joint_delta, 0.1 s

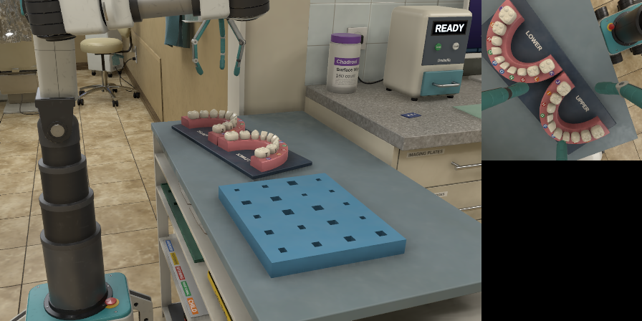R joints 97 19 -82 95 -84 99 130, 452 49 238, 0 0 -100, -61 79 0, 101, tips 0 -57 199, 49 29 199, -49 28 200. Torso joints 361. Base. Camera 66 -1328 527, 29 88 -37, 95 -31 2

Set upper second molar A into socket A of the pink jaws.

done
